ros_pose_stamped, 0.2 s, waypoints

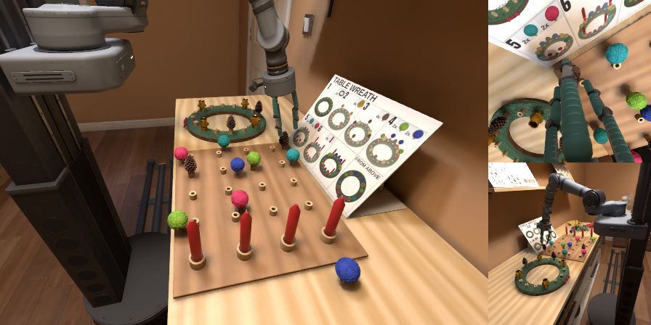R 633 28 103, 26 2 -97, 19 -98 3, 57. Base. Camera 309 -669 457, 20 80 -56, 97 -23 3
pose: {position: {x: 0.6327, y: 0.0277, z: 0.1030}, orientation: {x: 0.987, y: 0.097, z: 0.131, w: 0.001}}
gripper: {position: 0.0574}
base: {forward: 0.0000, left: 0.0000, turn_left: 0.000}

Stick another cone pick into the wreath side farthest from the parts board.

pose: {position: {x: 0.6333, y: 0.0260, z: 0.1059}, orientation: {x: 0.990, y: 0.100, z: 0.098, w: -0.011}}
base: {forward: 0.0000, left: -0.0002, turn_left: 0.000}
